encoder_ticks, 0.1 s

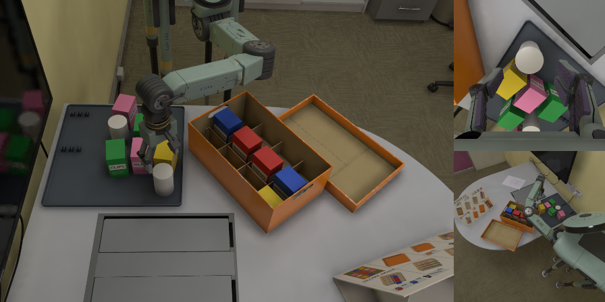R joints -7 106 81 80 75 102 -93, 693 -323 166, 0 0 -100, 30 -96 0, 80. Torso joints 554. Base. Camera 1389 -469 1098, -55 28 -79, 37 93 6
1968,3259,2967,2953,2903,3205,995,80,554,0,0,2048

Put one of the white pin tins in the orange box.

1965,3253,2971,2959,2907,3199,993,80,554,0,0,2048
